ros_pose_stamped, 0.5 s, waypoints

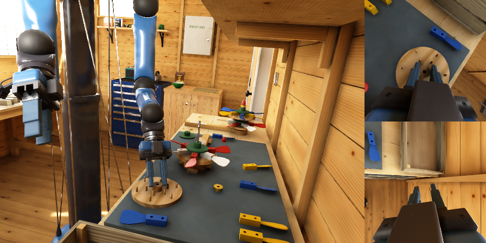R 504 -370 256, 64 -23 -73, 52 -57 64, 30. L 530 -73 54, 54 -31 -78, -50 -87 0, 29. Base. Camera 1003 -512 432, -64 72 -27, 73 68 8
right_pose: {position: {x: 0.5044, y: -0.3702, z: 0.2562}, orientation: {x: 0.847, y: 0.385, z: 0.262, w: 0.257}}
right_gripper: {position: 0.0297}
left_pose: {position: {x: 0.5296, y: -0.0730, z: 0.0538}, orientation: {x: 0.913, y: -0.242, z: 0.318, w: 0.086}}
left_gripper: {position: 0.0293}
base: {forward: 0.0000, left: 0.0000, turn_left: 0.000}

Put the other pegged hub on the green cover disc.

right_pose: {position: {x: 0.5056, y: -0.3705, z: 0.2552}, orientation: {x: 0.847, y: 0.385, z: 0.261, w: 0.256}}
left_pose: {position: {x: 0.5292, y: -0.0719, z: 0.0601}, orientation: {x: 0.914, y: -0.243, z: 0.314, w: 0.084}}
left_gripper: {position: 0.0000}
base: {forward: 0.0000, left: -0.0001, turn_left: 0.000}
